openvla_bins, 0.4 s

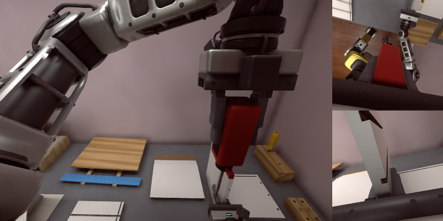R 203 308 560, 2 -43 90, 100 0 -2, 15. L 103 38 220, 0 95 30, 100 1 -1, 42. Base. Head 31 27. Camera 1370, 0 -89 -45

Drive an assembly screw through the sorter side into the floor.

128 124 127 125 128 127 1 128 128 128 128 128 128 73 128 128 128 128 128
